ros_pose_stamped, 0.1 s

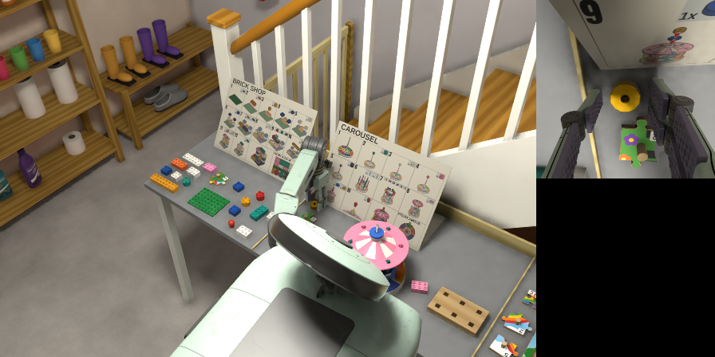R 770 406 32, 0 0 -100, -16 -99 0, 49. Base. Camera -452 -335 1448, 59 45 -67, 56 -82 -6
pose: {position: {x: 0.7698, y: 0.4060, z: 0.0317}, orientation: {x: -0.997, y: 0.079, z: -0.002, w: 0.002}}
gripper: {position: 0.0494}
base: {forward: 0.0000, left: 0.0000, turn_left: 0.000}

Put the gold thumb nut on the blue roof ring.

pose: {position: {x: 0.7699, y: 0.4062, z: 0.0240}, orientation: {x: -0.997, y: 0.078, z: -0.003, w: 0.003}}
gripper: {position: 0.0440}
